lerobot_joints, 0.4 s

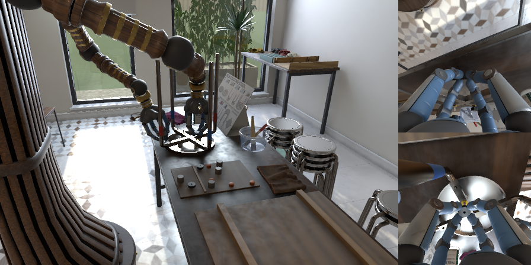R joints 7 66 -104 72 71 -70 -58, 648 104 98, -1 0 -100, -64 77 1, 25, tips 0 -23 178, 22 0 178, 1 22 178, -23 0 178. L joints 82 53 -135 115 21 -57 -6, 492 219 35, 35 -16 -92, -31 91 -27, 16, tips 0 18 179, 18 0 179, 0 -18 179, -18 0 179. Torso joints 499. Base. Camera 301 -1199 685, 24 88 -40, 96 -26 1
{"right_j1.pos": 6.8, "right_j2.pos": 66.1, "right_j3.pos": -104.2, "right_j4.pos": 71.7, "right_j5.pos": 70.7, "right_j6.pos": -70.1, "right_j7.pos": -58.4, "right_grip.pos": 13, "right_thumb_x.pos": 0.0, "right_thumb_y.pos": -22.6, "right_thumb_z.pos": 177.9, "right_index_x.pos": 22.0, "right_index_y.pos": -0.1, "right_index_z.pos": 178.3, "right_middle_x.pos": 0.5, "right_middle_y.pos": 22.1, "right_middle_z.pos": 178.1, "right_ring_x.pos": -22.7, "right_ring_y.pos": 0.2, "right_ring_z.pos": 178.3, "left_j1.pos": 82.1, "left_j2.pos": 53.2, "left_j3.pos": -135.2, "left_j4.pos": 115.5, "left_j5.pos": 21.1, "left_j6.pos": -56.8, "left_j7.pos": -6.2, "left_grip.pos": 8, "left_thumb_x.pos": 0.0, "left_thumb_y.pos": 17.6, "left_thumb_z.pos": 178.7, "left_index_x.pos": 17.6, "left_index_y.pos": 0.2, "left_index_z.pos": 179.0, "left_middle_x.pos": 0.3, "left_middle_y.pos": -18.1, "left_middle_z.pos": 178.9, "left_ring_x.pos": -17.9, "left_ring_y.pos": -0.3, "left_ring_z.pos": 178.9, "t1.pos": 499.3, "forward.pos": 0.0, "left.pos": 0.0, "turn_left.pos": 0.0}

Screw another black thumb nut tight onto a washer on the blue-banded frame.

{"right_j1.pos": 6.5, "right_j2.pos": 65.3, "right_j3.pos": -104.3, "right_j4.pos": 70.6, "right_j5.pos": 70.4, "right_j6.pos": -69.5, "right_j7.pos": -58.9, "right_grip.pos": 5, "right_thumb_x.pos": 0.0, "right_thumb_y.pos": -9.8, "right_thumb_z.pos": 171.0, "right_index_x.pos": 2.5, "right_index_y.pos": -2.2, "right_index_z.pos": 167.8, "right_middle_x.pos": 2.3, "right_middle_y.pos": 2.1, "right_middle_z.pos": 167.1, "right_ring_x.pos": -1.3, "right_ring_y.pos": 2.2, "right_ring_z.pos": 166.5, "left_j1.pos": 81.8, "left_j2.pos": 53.1, "left_j3.pos": -135.1, "left_j4.pos": 115.0, "left_j5.pos": 21.4, "left_j6.pos": -56.7, "left_j7.pos": -6.3, "left_grip.pos": 9, "left_thumb_x.pos": 0.0, "left_thumb_y.pos": 17.9, "left_thumb_z.pos": 179.5, "left_index_x.pos": 17.5, "left_index_y.pos": 0.2, "left_index_z.pos": 179.4, "left_middle_x.pos": -0.7, "left_middle_y.pos": -19.1, "left_middle_z.pos": 179.9, "left_ring_x.pos": -20.9, "left_ring_y.pos": 0.7, "left_ring_z.pos": 179.9, "t1.pos": 499.0, "forward.pos": -0.1, "left.pos": 0.0, "turn_left.pos": 0.0}
